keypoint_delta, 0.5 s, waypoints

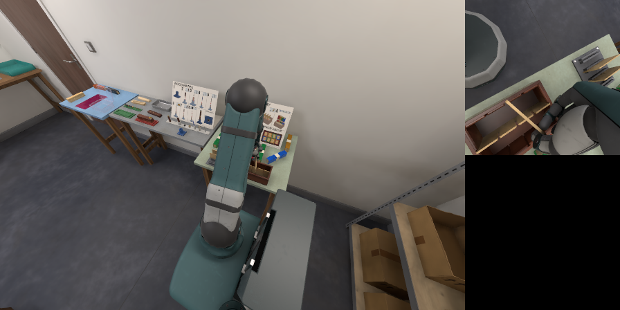R 142 705 558, 62 79 0, -78 61 12, 0, tips 16 47 120, 19 59 109, 6 43 74. Base. Head -64 50. Camera 855, 0 77 64, 100 0 0

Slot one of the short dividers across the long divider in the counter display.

R559505501493502460495501469t501508496i500497499m500500500 B500500500
